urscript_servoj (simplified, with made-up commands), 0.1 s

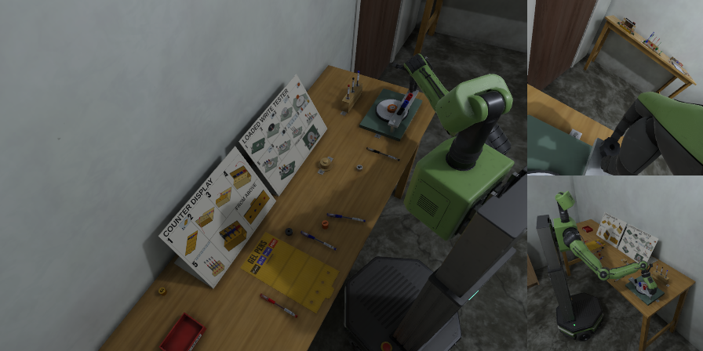R joints 34 38 71 -90 59, 548 -554 98, 0 0 -100, 23 -97 0, 14, tips 16 25 125, 16 63 126, 7 45 69, -10 41 61. Torso joints 689. Base. Camera -174 675 1294, 53 -29 -80, -60 -79 -11
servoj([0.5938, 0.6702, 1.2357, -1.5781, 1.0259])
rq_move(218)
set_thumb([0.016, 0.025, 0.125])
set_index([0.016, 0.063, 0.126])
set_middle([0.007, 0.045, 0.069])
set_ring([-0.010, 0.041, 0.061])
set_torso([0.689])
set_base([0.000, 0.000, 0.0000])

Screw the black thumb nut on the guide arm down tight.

servoj([0.5955, 0.6704, 1.2340, -1.5781, 1.0259])
rq_move(202)
set_thumb([0.017, 0.021, 0.125])
set_index([0.015, 0.067, 0.126])
set_base([0.000, 0.000, 0.0001])
